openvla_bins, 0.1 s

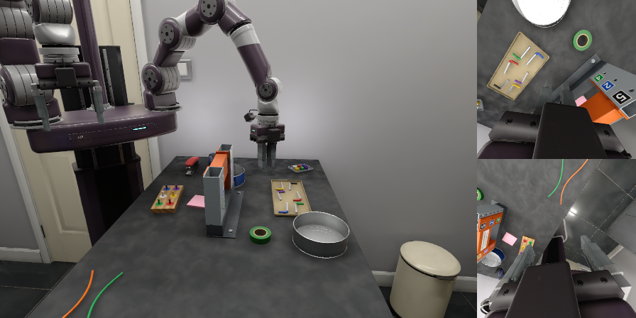R -362 -83 613, 1 94 35, -82 21 -53, 94. L 86 13 860, -1 95 31, -89 13 -43, 20. Base. Camera 501, -1 -94 -35

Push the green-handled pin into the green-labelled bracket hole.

128 128 128 128 128 128 255 141 140 139 122 142 132 55 128 128 128
